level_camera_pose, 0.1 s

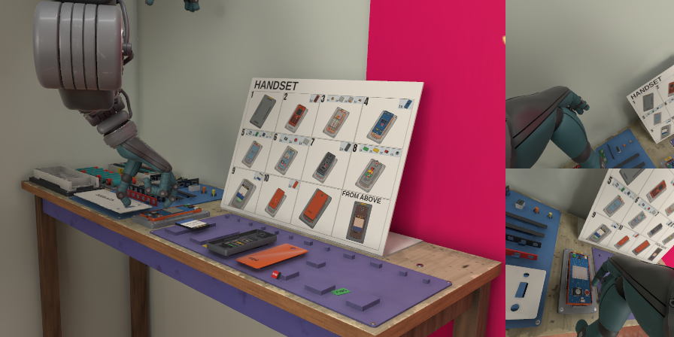R -204 258 997, -10 100 -2, 96 10 27, 42, tips 15 8 116, 15 85 118, 6 44 75, -10 40 66. L -176 -149 1178, 0 100 0, -73 0 -69, 96, tips 15 12 123, 21 -106 124, 4 -106 125, -13 -107 122. Base. Camera 296, 0 18 98, 100 -2 0
R449564499490600498596510527042t500500500i500500500m500500500r500500500 L456463545500600500427500431096t500500500i500500500m500500500r500500500 B500500500

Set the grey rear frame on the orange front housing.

R450564500491600498597509524042t499500500
